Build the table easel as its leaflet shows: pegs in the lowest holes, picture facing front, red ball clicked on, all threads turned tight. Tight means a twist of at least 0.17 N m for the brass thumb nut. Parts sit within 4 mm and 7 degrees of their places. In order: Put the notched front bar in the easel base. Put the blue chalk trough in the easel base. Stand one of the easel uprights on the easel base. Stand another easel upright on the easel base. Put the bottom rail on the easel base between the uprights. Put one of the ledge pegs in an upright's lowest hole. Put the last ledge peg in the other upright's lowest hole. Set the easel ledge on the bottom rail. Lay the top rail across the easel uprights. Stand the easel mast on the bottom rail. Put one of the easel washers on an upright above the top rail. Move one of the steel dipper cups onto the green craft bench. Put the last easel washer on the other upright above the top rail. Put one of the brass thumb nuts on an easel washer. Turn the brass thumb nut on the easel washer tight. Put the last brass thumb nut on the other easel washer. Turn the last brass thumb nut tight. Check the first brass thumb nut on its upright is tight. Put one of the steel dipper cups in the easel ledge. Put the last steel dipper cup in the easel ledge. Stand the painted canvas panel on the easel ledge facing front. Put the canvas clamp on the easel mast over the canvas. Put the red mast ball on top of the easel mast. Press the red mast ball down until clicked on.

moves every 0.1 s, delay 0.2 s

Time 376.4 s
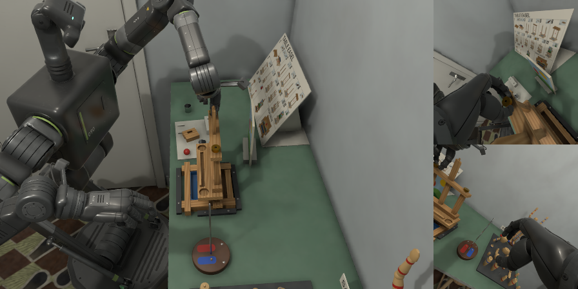C545 R455677370542591506590458514046t515516624i524577625m506577625r490540566l479539559e348680341 L498682472500600500494500400019t515470624i523437625m507434625r490460566l478461559e469611515

L500500502500511500500i499505498m500508497r500500497l501500498
L500500502500525500500t500493498i500503499m500506498r500500497l501500498
L499499502500541500500t499492498r500500497l500500498e495492522
L499499502500553500500l500500498
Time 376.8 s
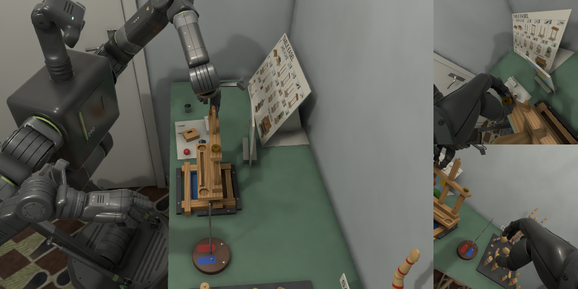C545 R455677370542591506590458514046t515516624i524577625m506577625r490540566l479539559e348680341 L498682472500600501489501401016t516468624i523439625m506435625r490460562l479460556e469611515

L498499503500559500500t499489497i499503499r500499497l500500498e495496543
L498500503500561500500t499487496i499504499m500506498l500499498
L499500503500561500500t499486496l500499498e498509556
L499500503501561500500r500499499
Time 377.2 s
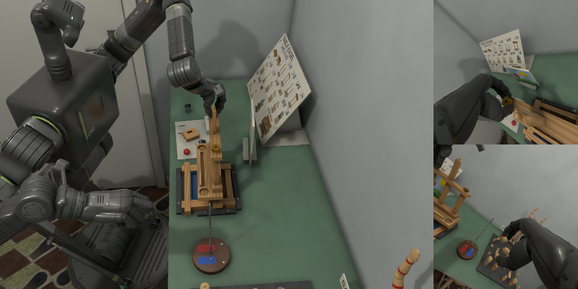C545 R455677370542591506590458514046t515516624i524577625m506577625r490540566l479539559e348680341 L498682472500600500432500427017t516469624i524439625m506435625r490460559l479460553e467609527

L499500503501561500500t498487496l500499499
L500500503500561500500t498488496m500507497r500499499e499534562
L500500503500559500500
L500500503500556500500
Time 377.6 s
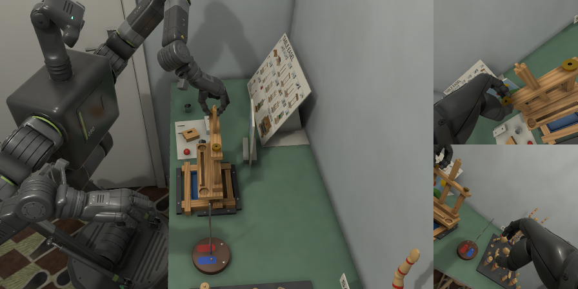C545 R455677370542591506589458514046t515516624i524577625m506577625r490540566l479539559e348680341 L497682472500600501400500500016t517468624i523439625m506434625r490459557l478459551e467615550

L501500502500553500500r499498499e501536535
L502500502499551500500
L502500502499550501500e513545515
L502500502500551501500e522554505
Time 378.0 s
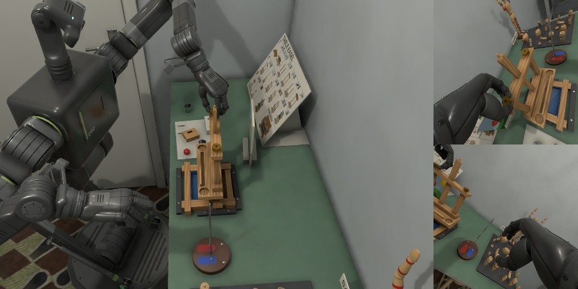C545 R455677370542591506589458514046t515516624i524577625m506577625r490540566l479539559e348681341 L497682473501600501427500569016t516467624i523439625m506434625r490458556l478459551e467629568

L502500503500552501500e526552492
L502500502500556501500
L502500502500559501500
L502500501500560501500
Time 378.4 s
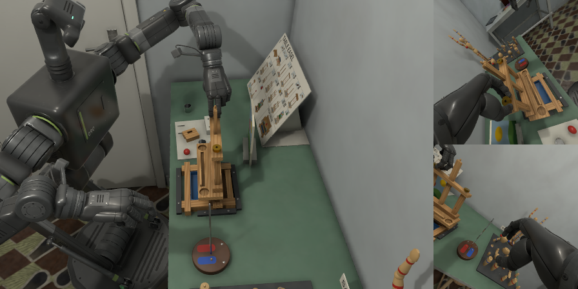C545 R455677370542591506589458514046t515516624i524577625m506577625r490540566l479539559e348680341 L497682473501600501486499599016t515467624i523439625m506434625r490457556l478458551e474646570

L501500500500561501500e524506455
L501500500500562500500
L501500500500561500500e518495447
L501500500500556500500
